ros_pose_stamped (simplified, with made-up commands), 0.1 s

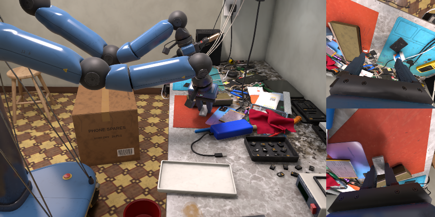R 759 -19 24, 19 43 -88, -92 39 0, 25. L 730 180 97, 35 0 -94, -12 99 -4, 85. Camera 631 -881 474, -3 88 -47, 100 3 0
right_pose: {position: {x: 0.7590, y: -0.0188, z: 0.0243}, orientation: {x: -0.536, y: 0.809, z: 0.132, w: 0.202}}
right_gripper: {position: 0.0254}
left_pose: {position: {x: 0.7297, y: 0.1797, z: 0.0968}, orientation: {x: -0.064, y: 0.982, z: -0.011, w: 0.176}}
left_gripper: {position: 0.0845}

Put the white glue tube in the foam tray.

right_pose: {position: {x: 0.7571, y: -0.0245, z: 0.0448}, orientation: {x: -0.536, y: 0.809, z: 0.132, w: 0.203}}
right_gripper: {position: 0.0231}
left_pose: {position: {x: 0.7296, y: 0.1799, z: 0.0969}, orientation: {x: -0.064, y: 0.982, z: -0.011, w: 0.176}}
